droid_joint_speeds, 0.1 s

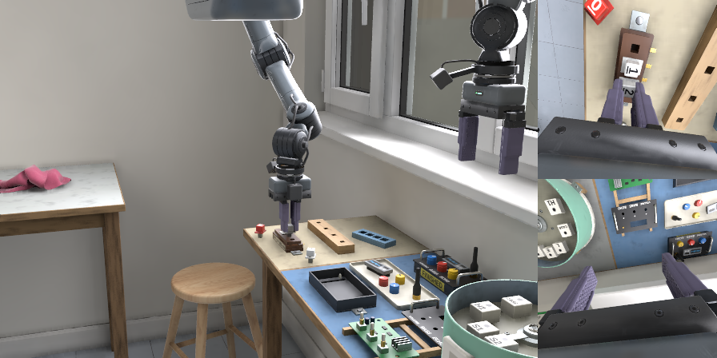R joints 89 89 -109 128 -74 -12 127, 293 -418 325, 0 0 -100, 0 100 0, 94. L joints 32 34 -104 104 -45 -55 52, 149 120 55, 0 0 -100, 100 -1 0, 17. Torso joints 621. Base. Camera -331 -1217 534, 29 92 -25, 95 -30 0

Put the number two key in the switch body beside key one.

[0.00, 0.00, 0.00, 0.00, 0.00, 0.00, 0.00, 0.00, 0.00, -0.01, -0.03, -0.05, 0.09, 0.02, -0.06, 0.93, 0.000, 0.000, 0.000, 0.00]
